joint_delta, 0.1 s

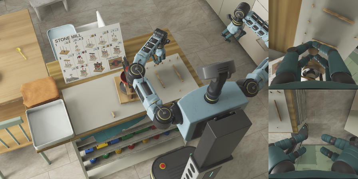R joints 126 72 -97 103 -72 114 -57, 408 -358 297, 0 0 -100, 1 -100 0, 34, tips 19 -25 109, 19 25 110, -19 25 109, -19 -26 110. L joints 97 13 -95 67 -83 89 -106, 548 36 130, 1 -1 -100, -94 -34 0, 0, tips 20 3 129, 19 -7 131, -19 -4 130, -19 6 131. Torso joints 714. Base. Camera -533 636 1649, 51 -21 -83, -37 -93 1

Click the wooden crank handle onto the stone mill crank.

R500500500500499500499500t500499500i500500500m500500500r500500500 L549565523514528561499500t499482489i500531480m500528481r500470480 B500500500
